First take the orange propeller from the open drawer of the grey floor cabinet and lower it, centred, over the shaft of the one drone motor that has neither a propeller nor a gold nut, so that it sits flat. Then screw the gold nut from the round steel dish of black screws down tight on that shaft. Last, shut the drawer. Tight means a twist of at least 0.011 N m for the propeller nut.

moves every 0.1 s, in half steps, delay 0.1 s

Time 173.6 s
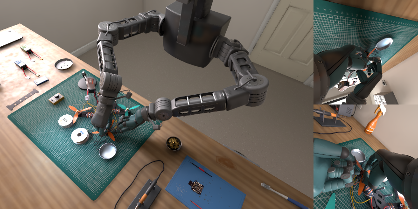C551 R453671347497600492464492407000t517536606i520555607m507545563r490543556e444623463 L460659351402483489518402490000t533422595i529390621m505460564r490463559e598617364

L489498520e492502500
L494500517i499501501e496508499
L504500511e509510498
L516500493i500501500
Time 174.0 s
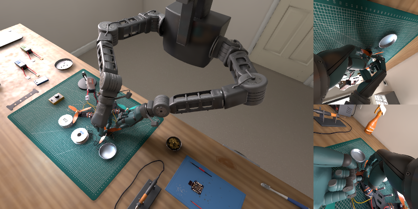C551 R453671347497600492464492407000t518536606i520555607m507545563r490543556e444623463 L459658354402483489518402489000t533422595i528390622m505460564r490463559e597617364

L522500478
Rt502507497i500493497 L515498479i501500500
hold
L500500498
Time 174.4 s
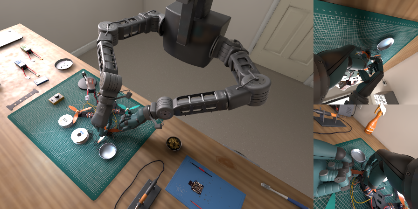C551 R453671347497600492464492407000t518536606i520555608m507545563r490543556e444623463 L462658351402483489519402489000t533422595i529390622m505460564r490463559e600618364

hold
hold
hold
L494500480
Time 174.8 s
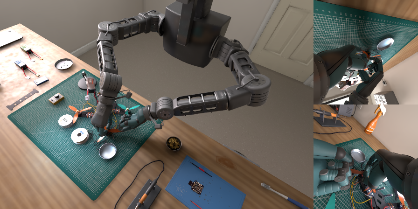C551 R453671347497600492464492407000t518536606i520555608m507545563r490543556e444623463 L462658351402483489519402489000t533422595i529390622m505460564r490463559e600618364

L488500464
L483500469
L482500490
L492500506
